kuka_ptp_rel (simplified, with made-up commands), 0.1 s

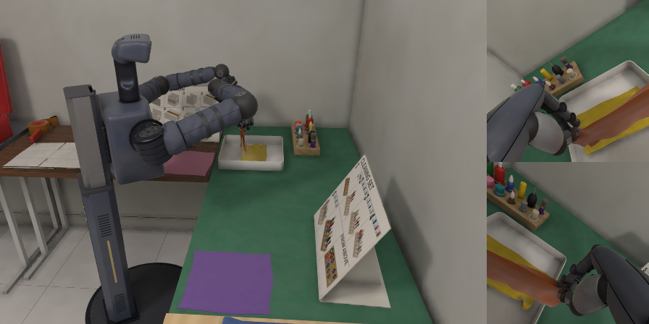R joints 105 2 -95 93 -112 97 -64, 527 74 203, 7 8 -99, 90 -44 3, 0, tips 15 35 123, 23 46 124, 4 51 122, -10 43 56, -22 42 51. L joints 86 55 -73 90 87 -65 11, 617 250 203, -3 -11 -99, -90 44 -2, 0, tips 16 -32 123, 24 -44 124, 6 -42 123, -10 -43 56, -22 -42 51. Torso joints 608. Base. Camera -164 -1378 842, 38 81 -45, 90 -43 -1

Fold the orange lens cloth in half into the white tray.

R: PTP_REL {A1 -0.58, A2 -1.72, A3 -0.44, A4 -2.33, A5 -0.10, A6 0.05, A7 0.35}
L: PTP_REL {A1 -0.70, A2 -0.47, A3 0.23, A4 -2.04, A5 0.90, A6 0.36, A7 -2.90}
